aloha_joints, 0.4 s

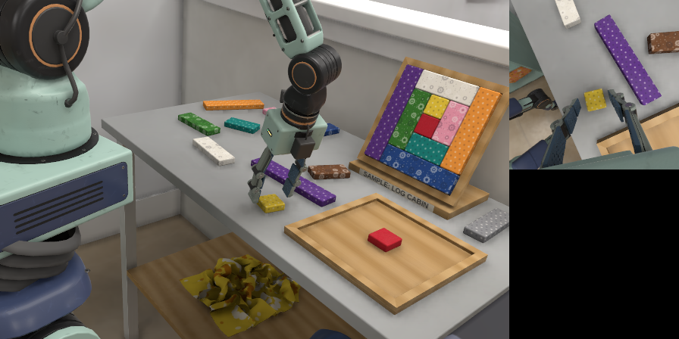R joints -6 49 -37 118 -106 -48 -151, 443 -100 43, 13 29 -95, 91 -42 0, 64. Torso joints 382. Base. Camera -297 -595 521, 72 53 -44, 62 -78 8
[-0.099, 0.853, -0.647, 2.067, -1.855, -0.834, -2.638, 0.46, 0.382, 0.000, 0.000, 0.000]

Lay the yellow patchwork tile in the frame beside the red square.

[-0.090, 0.869, -0.634, 2.063, -1.837, -0.826, -2.654, 0.46, 0.382, 0.000, 0.000, 0.000]
